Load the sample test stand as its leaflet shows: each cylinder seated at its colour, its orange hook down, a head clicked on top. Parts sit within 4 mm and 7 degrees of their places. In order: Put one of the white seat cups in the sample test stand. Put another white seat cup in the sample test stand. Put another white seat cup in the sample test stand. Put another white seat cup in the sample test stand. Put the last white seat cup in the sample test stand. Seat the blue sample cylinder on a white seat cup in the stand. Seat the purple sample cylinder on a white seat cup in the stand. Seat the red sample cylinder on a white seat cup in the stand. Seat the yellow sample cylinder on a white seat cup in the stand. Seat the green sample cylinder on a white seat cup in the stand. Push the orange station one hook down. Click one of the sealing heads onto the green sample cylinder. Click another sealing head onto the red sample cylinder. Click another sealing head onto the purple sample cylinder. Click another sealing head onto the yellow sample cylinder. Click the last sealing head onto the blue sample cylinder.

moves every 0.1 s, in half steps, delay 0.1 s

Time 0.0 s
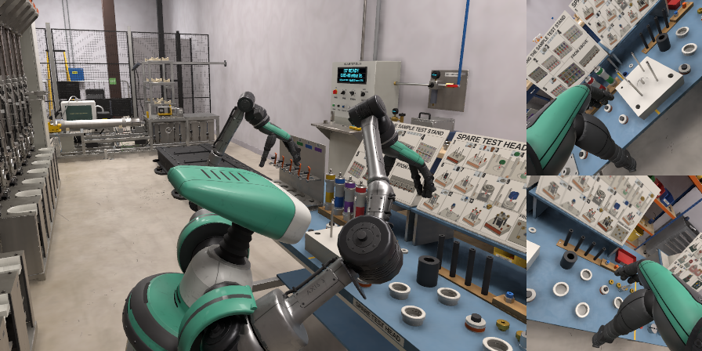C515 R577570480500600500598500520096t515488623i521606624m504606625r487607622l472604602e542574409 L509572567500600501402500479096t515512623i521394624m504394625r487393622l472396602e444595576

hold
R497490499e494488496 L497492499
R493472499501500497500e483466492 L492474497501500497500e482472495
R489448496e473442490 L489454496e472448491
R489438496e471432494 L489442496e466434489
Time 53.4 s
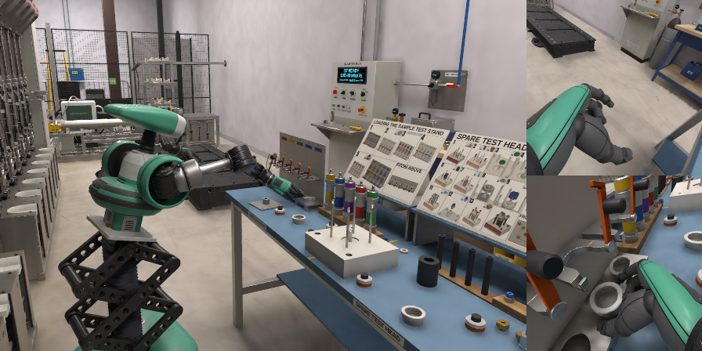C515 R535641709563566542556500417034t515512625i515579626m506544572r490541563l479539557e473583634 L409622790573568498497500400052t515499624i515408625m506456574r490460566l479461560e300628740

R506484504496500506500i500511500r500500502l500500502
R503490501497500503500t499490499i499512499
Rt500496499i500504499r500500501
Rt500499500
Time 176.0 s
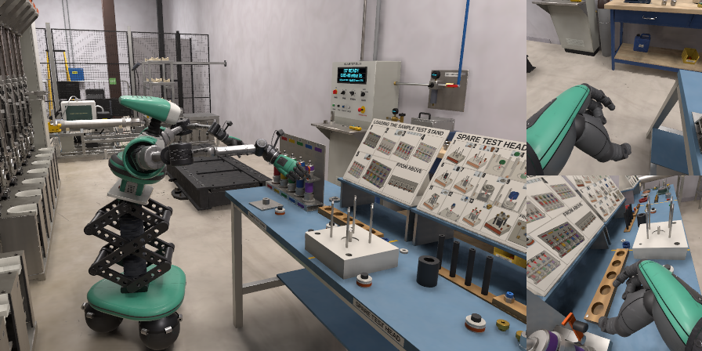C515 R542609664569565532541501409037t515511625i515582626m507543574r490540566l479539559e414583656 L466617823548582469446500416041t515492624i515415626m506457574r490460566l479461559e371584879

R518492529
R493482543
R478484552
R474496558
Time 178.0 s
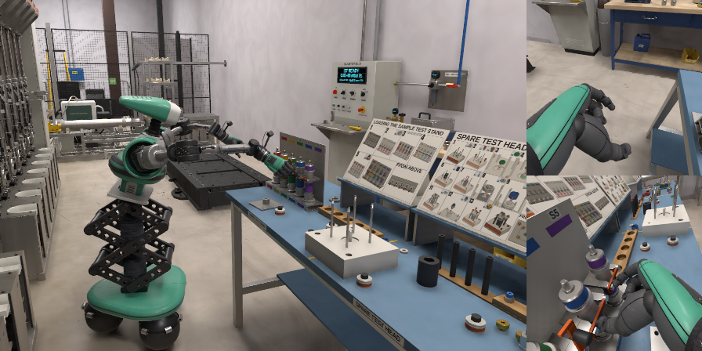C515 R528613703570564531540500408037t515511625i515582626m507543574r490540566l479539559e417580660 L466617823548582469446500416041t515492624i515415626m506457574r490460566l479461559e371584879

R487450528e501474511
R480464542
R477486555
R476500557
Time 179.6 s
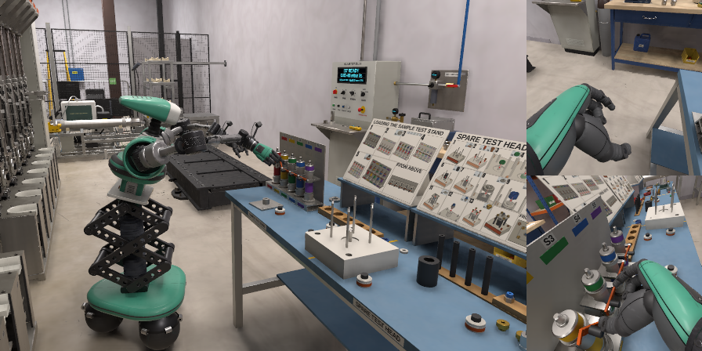C515 R514608736570564531540500408036t515511625i515582626m507543574r490540566l479539559e423573675 L466617823549582469446500416041t515492624i515415626m506457574r490460566l479461559e370584879

R483542539
R487540528
R490504518
R491462515
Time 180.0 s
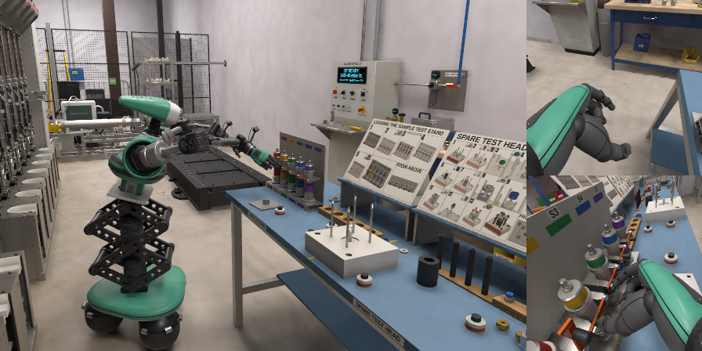C515 R511614742570564530540499408036t516512625i515582626m507543574r490540566l479539559e425575679 L466617823548582469446500416041t515492624i515415626m506457574r490460566l479461559e370584879

R488450526
R482466541
R477486555
R475498560
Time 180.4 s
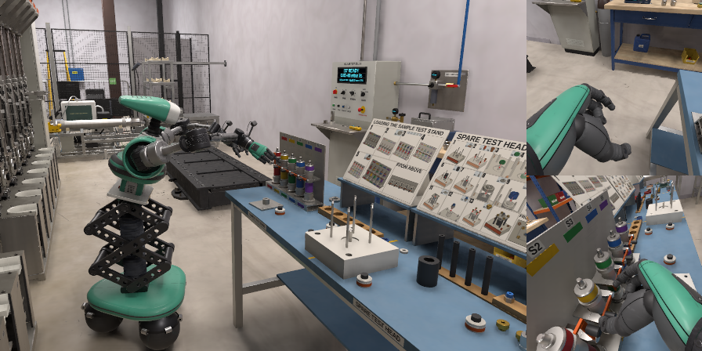C515 R507607751571564531540499408036t515512625i515582626m507543574r490540566l479539559e425572684 L465617823549582469446500416041t515492624i515415626m506457574r490460566l479461559e370584879

R475516556
R477532550
R483542539
R488544527
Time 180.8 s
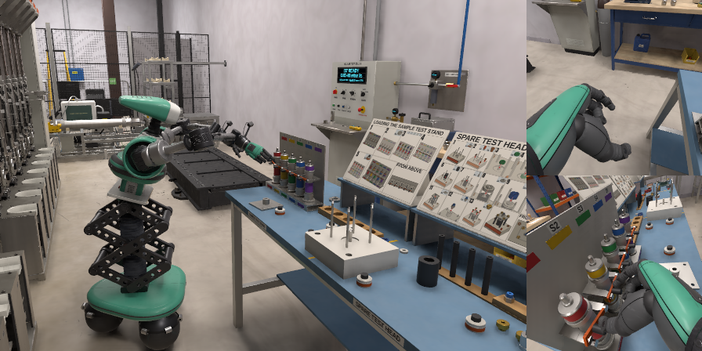C515 R503612760571564530540499408036t515512625i515582626m507543574r490540566l479539559e427573692 L465617823549582469446500416041t515492624i515415626m506457574r490460566l479461559e370584879

R494530511501500502500
R497512503
hold
Rt495499500
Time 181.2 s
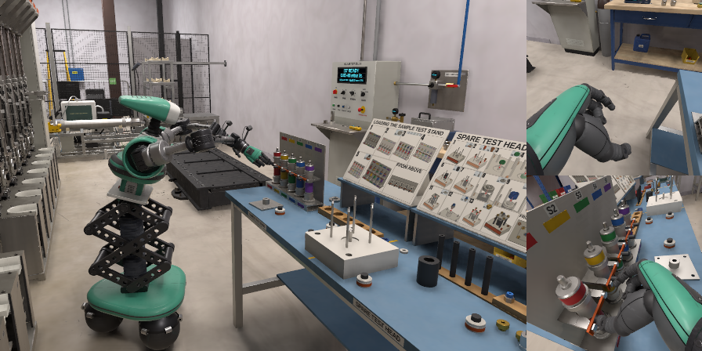C515 R502616761570564531540500408036t518512625i515582626m507543574r490540566l479539559e428575693 L465617823549582469446500416041t515492624i515415626m506457574r490460566l479461559e370584879

hold
R494492496t494495500i500503500 L501500488
R480474489t493495500 L504500465
R457458474t494495499 L509498434
R435454450t500499500e473466437 L511498409
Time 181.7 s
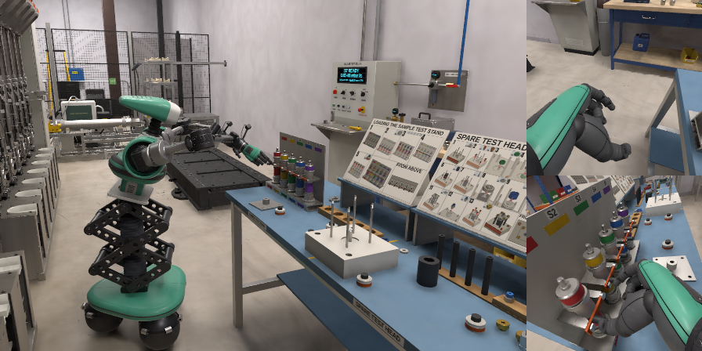C515 R499612759570565531540500408042t512507624i515585626m507543574r490540566l479539559e427572689 L466617817549582469446500416041t515492624i515415626m506457574r490460566l479461559e376583876

R437470425499500503500t502501500 L512498391e582470445
R465492400496502506500t503501500 L512500387e584472433
R493508384495504509500t502501500 L512498387e579470424
R508518378496504511500 L512502391
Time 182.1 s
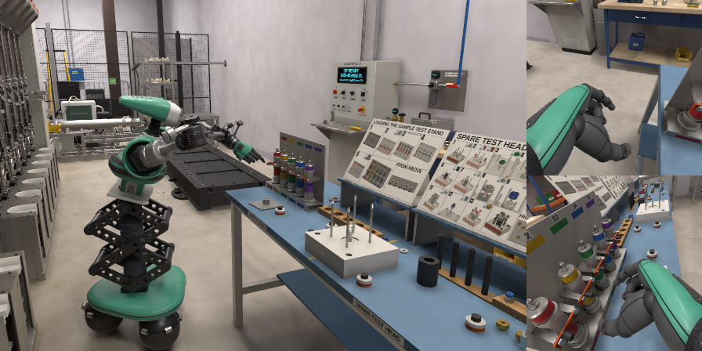C515 R490609738568568529539500408041t515508624i515585626m507543574r490540566l479539559e420570672 L469617792549582470446500416041t515492624i515415626m506457574r490460566l479461559e392577863

R511518380496504511500 L511500405
R511518380495504509500 L508500426
R511518380495504509500 L504500452
R511518380497504508500 L502498479
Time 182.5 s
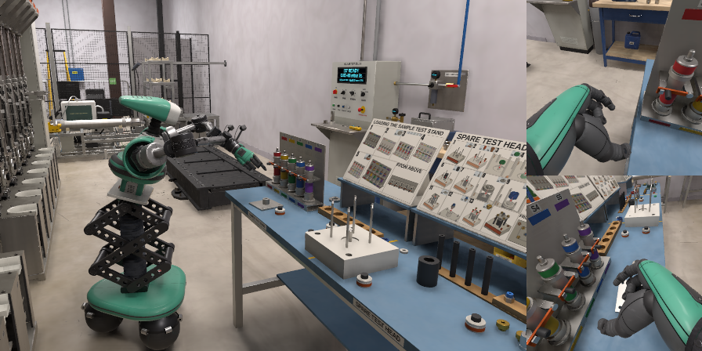C515 R493613717564572526537500407041t515508624i515585626m507543574r490540566l479539559e411575655 L471617780549582470446501416041t515492624i515415626m506457574r490460566l479461559e402576851

R512520382497504508500
R510524383495504509500
R511530385496504511500e448524454
R512538387495504509500
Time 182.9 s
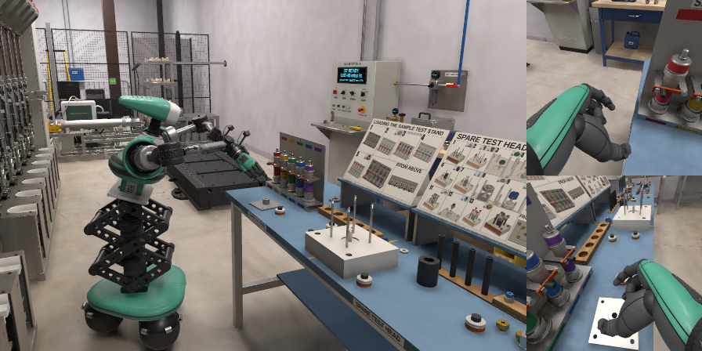C515 R495619691559577522535501406041t515508624i515585626m507543574r490540566l479539559e400582643 L471617779549582469446500416041t515492624i515415626m506457574r490460566l479461559e403576850

R512544391495504509500
R510554397495504509500
R509554410497504508500
R506546431498502505500
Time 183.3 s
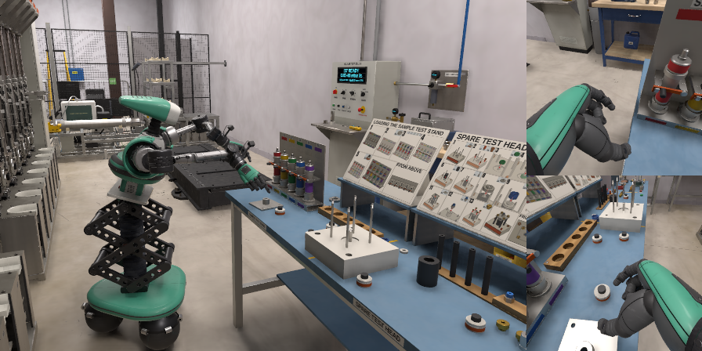C515 R497630671555581519533500405041t515508624i515585626m507543574r490540566l479539559e393587638 L471617779549582469446501416041t515492624i515415626m506457574r490460566l479461559e403576851

R504530456
R501514482498502501500
hold
hold
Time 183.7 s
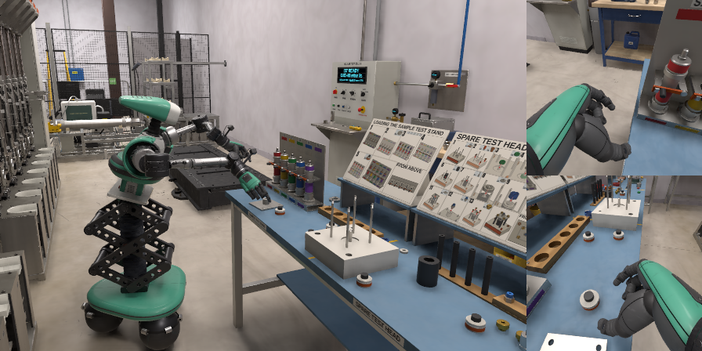C515 R497633667555582518532500405041t515508624i515585626m507543574r490540566l479539559e391589637 L471617779549582469446501416041t515492624i515415626m506457574r490460566l479461559e403576851

R500498500
hold
hold
L500500500
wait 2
R521514502
R542532500
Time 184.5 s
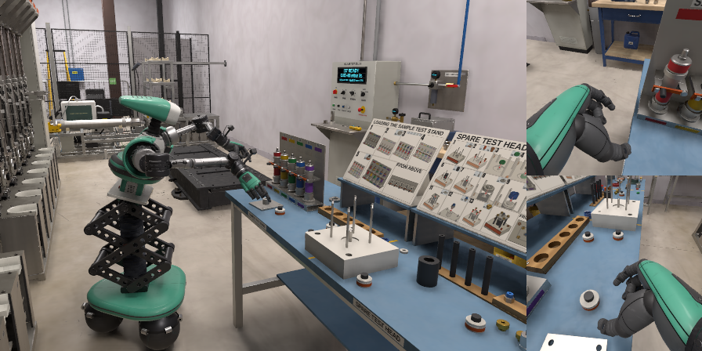C515 R498633667555582518532500405041t515508624i515585626m507543574r490540566l479539559e392589637 L471617779549582469446501416041t515492624i515415626m506457574r490460566l479461559e403576850

R560550501501498502500
R561558503e556494536
R549554506 L500500500
R532544507
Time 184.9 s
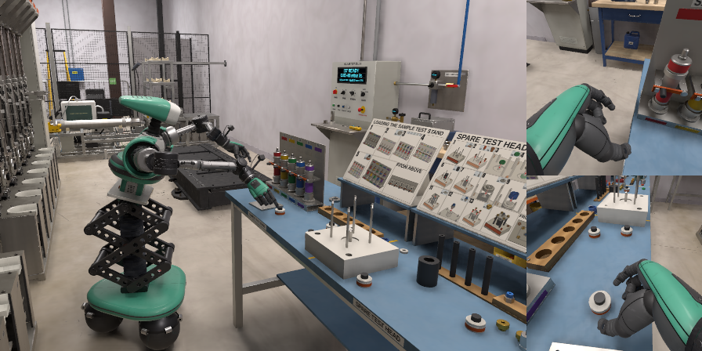C515 R510644668554582519533500406041t515508624i515585626m507543574r490540566l479539559e402588643 L471617779549582470446501416041t515492624i515415626m506457574r490460566l479461559e403576850

R513526505
hold
hold
R499498498
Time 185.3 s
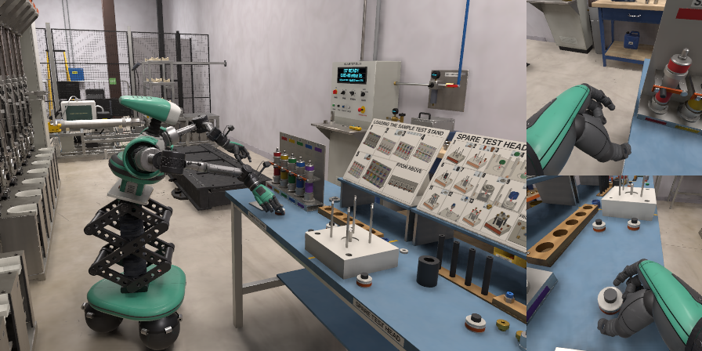C515 R511648668554582519533500406041t515508624i515585626m507543574r490540566l479539559e404589645 L471617779549582469446501416041t515492624i515415626m506457574r490460566l479461559e403576850

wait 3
R500500500
hold
hold
Rt500504500i500497500
hold
Rt500504500i500496500
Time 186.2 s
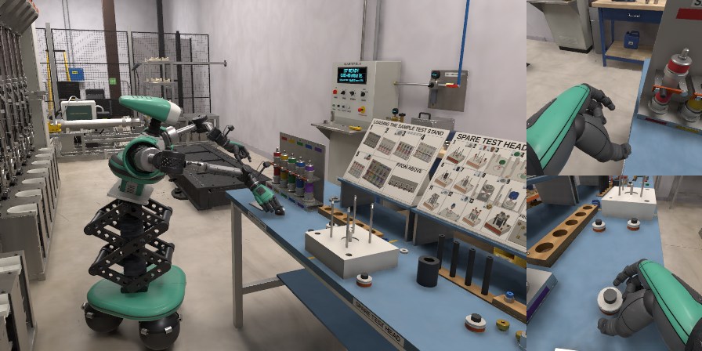C515 R512648668554582519533500405037t515511624i515583626m507543574r490540566l479539559e404589645 L471617779549582469446500416041t515492624i515415626m506457574r490460566l479461559e403576850

Rt500504500i500496500
Ri500496500
Rt500503500i500495500
Rt500504500i500495500
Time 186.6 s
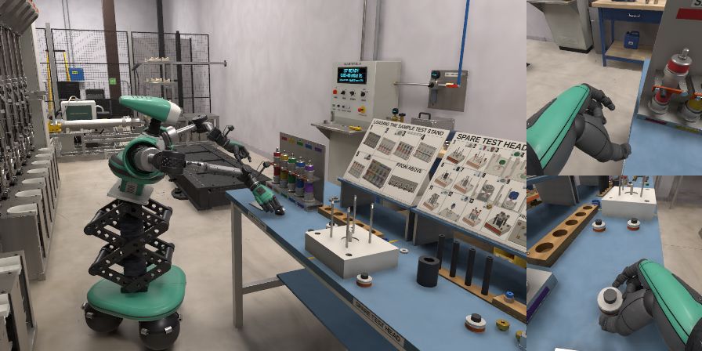C515 R512648668554582519533500405031t515515624i515578626m507543574r490540566l479539559e404589645 L471617779549582469446500416041t515492624i515415626m506457574r490460566l479461559e403576850

Rt500504500i500494500
Rt500504500i499494500
Rt500504500i500497500
Ri500495499 L490500507500498500500e494490505
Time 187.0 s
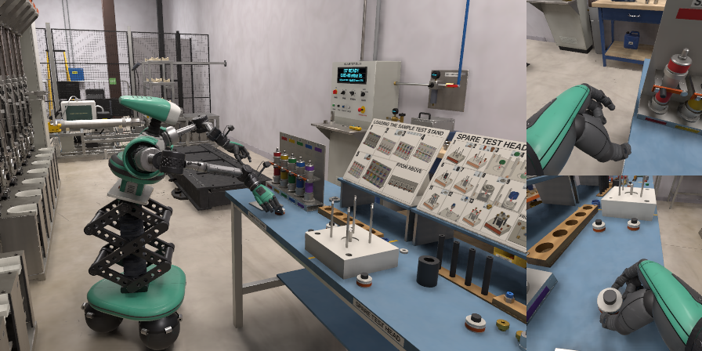C515 R512648668554582519533500405026t515517625i515574626m507543574r490540566l479539559e404589645 L471617779549582469446501416041t515492624i515415626m506457574r490460566l479461559e403576850

R500498500t501510498i502489497m500500498r500500497l500501498 L472502521500492500500
R500484500t501517497i502482496m500500497l501500497 L451506538500486500500
R499458503i502483496m500500497r500500497l501501497 L436512552500480500500
R499432516t501519496i502482496m500500497r500500497l501501497 L436518552500480500500
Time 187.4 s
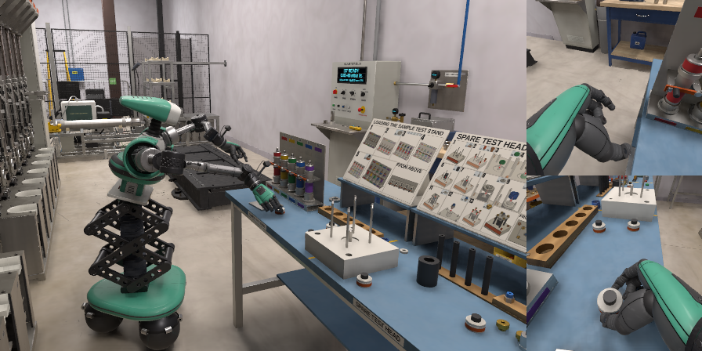C515 R512643669554582519533500405024t515518624i515571625m507543571r490540563l479539556e404588645 L461619787552582474455500411041t515492624i515415626m506457574r490460566l479461559e399575855

R500414539500496500500i502483496m500500497r500500497 L447522542501482502500
R503410565500490500500m500500497r500500497l500500498e515466517 L468520526501488502500
R504414580500488500500m500500497r500500497l500500498e516462526 L486512513
R503418587500488500500
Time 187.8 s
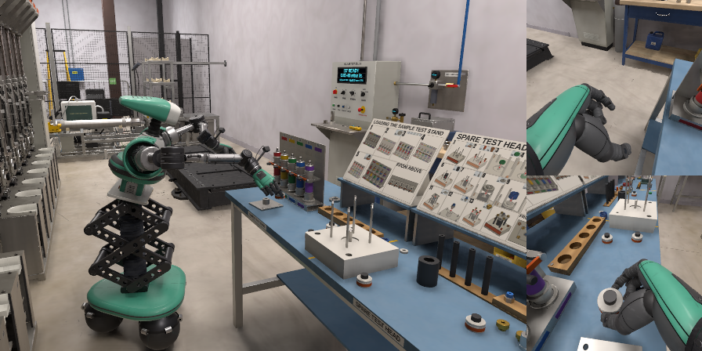C515 R512627679553582522537500407024t514519624i515572625m507543567r490540560l479540554e405582647 L456622791553582478461500408041t515492624i515415626m506457574r490460566l479461559e397577859

R502418590500488500500m500500497r500501497l500501498
R502416590500488500500
R503414587500488500500
R502414585500488500500t503518497m500501498r499501499l500501499
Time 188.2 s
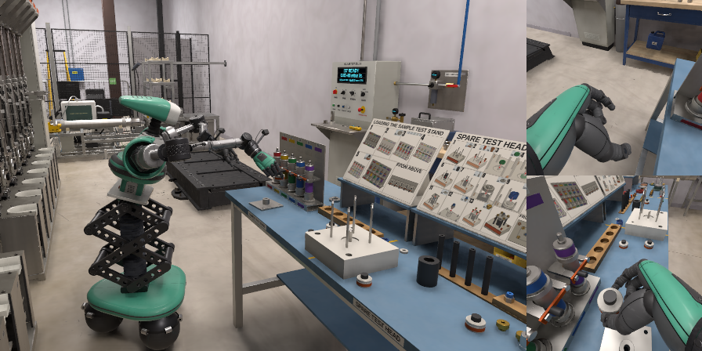C515 R513609699551582526546500411024t514519624i515572625m507544564r490541557l478541552e410576654 L456622792553582478461500408041t515492624i515415626m506457574r490460566l479461559e397577859

R502412585500488500500
R501412583500488500500e519456551
R503414582500488500500t502518496r500502499
R502424572499488498500
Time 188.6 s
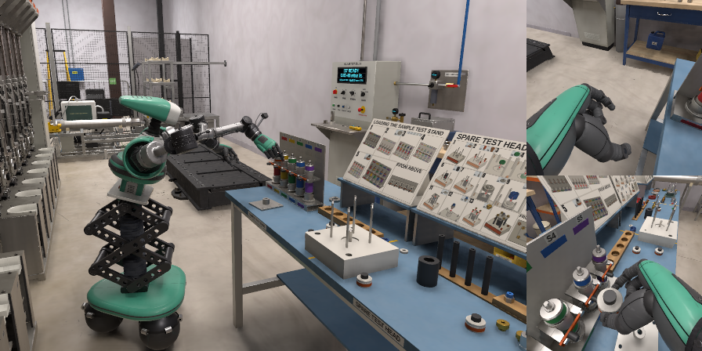C515 R513594714549582530552500415024t515519624i515572625m507545563r490542556l478542551e414567664 L456622792553582478461500408041t515492624i515415626m506457574r490460566l479461559e397577859

R500440557
R500462538502494499500 L499500498
R499482518
R501494502
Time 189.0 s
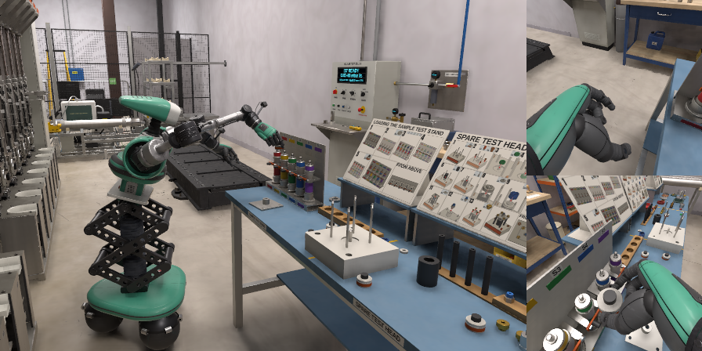C515 R513585723547582532556500417024t515519624i515572625m507544563r490543556l478542551e416564670 L456622791553582478461500408041t515492624i515415626m506457574r490460566l479461559e397577858

hold
hold
R523506511t501521495i502479494
R548514524t502529492i504472491
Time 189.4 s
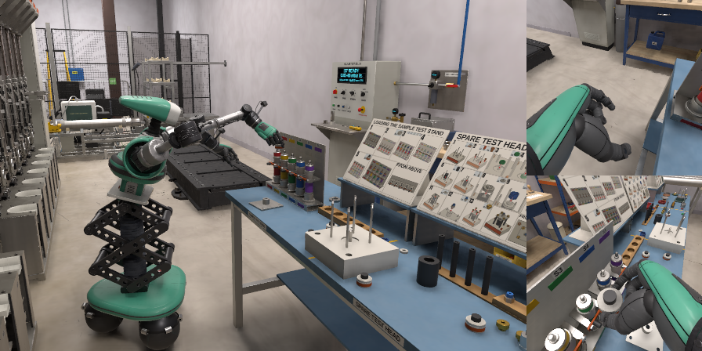C515 R515585723548582532556500417024t515519624i515572625m507544563r490543556l478542551e417564671 L455622791553582478461500408041t515492624i515415626m506457574r490460566l479461559e397577858

R571524535t502530491i504471490
R575528538t503531491i504469490
R555530528
R528530513
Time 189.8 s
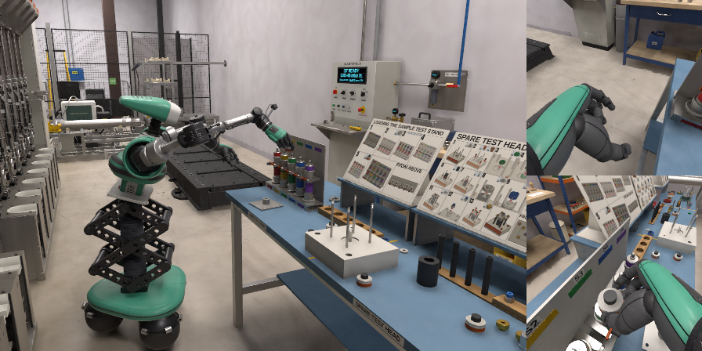C515 R529592730547582532556501417023t515519624i514571625m507544563r490543556l478542551e424567685 L456622792553582478461500408041t515492624i515415626m506457574r490460566l479461559e397577858

R509528500
R502528499
R500530500
R500532500
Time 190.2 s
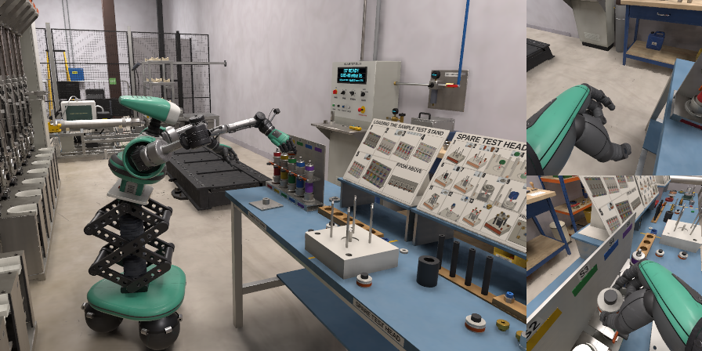C515 R529595730548581532556500417023t517519624i514571625m507545563r490543556l478542551e424569684 L455622791553582478461500408041t515492624i515415626m506457574r490460566l479461559e397577858

R500528500
R502522499t498531491m500501500
R503508501
R503502501
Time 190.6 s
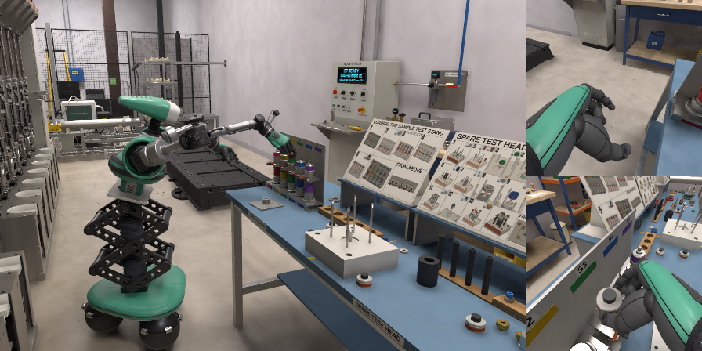C515 R529597730549581532556500417024t518520624i514571625m507545563r490543556l478542551e425570684 L455622791553582478461500408041t515492624i515415626m506457574r490460566l479461559e397577858

R503496501
R500490500
R500490500
hold
